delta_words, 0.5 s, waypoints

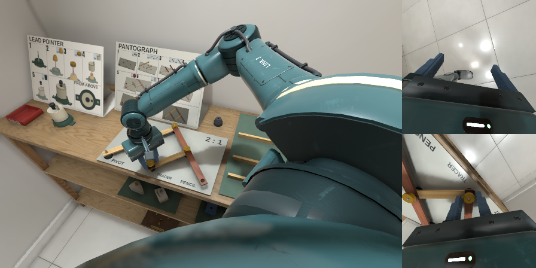R -170 529 375, 1 100 0, -76 1 -65, 33. L -297 880 -157, -8 82 -56, -65 38 66, 110. Base. Head -48 46. Camera 1427, 0 72 69, 100 0 0

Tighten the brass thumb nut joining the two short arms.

R right 0 close 32 L right 0 B500500500
